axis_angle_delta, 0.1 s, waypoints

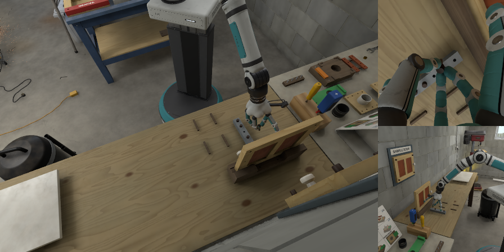R 473 595 112, 15 30 -94, 74 -67 -9, 10, tips 0 -13 146, 94 -31 142, 7 10 145, -8 11 146, -92 -30 143. Base. Camera 994 539 906, -43 -26 -86, -41 91 -7

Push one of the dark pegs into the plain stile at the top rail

position: -0.1 2.1 3.0; rotation: 0.78 -0.62 -0.05 11.3; gripper: 0.0; thumb: 0.0 0.4 -0.2; index: -0.2 0.1 0.1; middle: -0.2 -0.2 -0.2; ring: 0.2 -0.4 -0.2; little: 0.1 0.0 0.1
base: 0.0 0.0 0.0
